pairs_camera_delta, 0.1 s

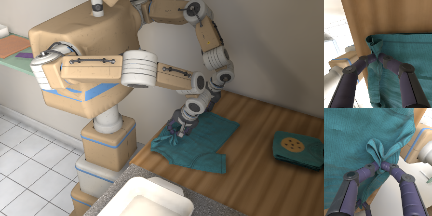R 52 93 1212, -27 50 82, -90 -44 -2, 0, tips 0 -4 147, 0 12 148. L 152 3 1342, -32 58 75, 71 67 -21, 0, tips 0 7 147, 0 -9 147. Base. Camera 1720, 0 -81 -58

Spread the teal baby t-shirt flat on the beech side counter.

R: position x=+7 y=+6 z=-4 thumb thumb_x=+0 thumb_y=+35 thumb_z=-26 index index_x=+0 index_y=-49 index_z=-39 | L: position x=+3 y=+3 z=+1 rotation rx=+0.0 ry=-0.3 rz=+0.4 thumb thumb_x=+0 thumb_y=-36 thumb_z=-26 index index_x=+0 index_y=+48 index_z=-39 | base forward=+0 left=+0 turn_left=+0.0
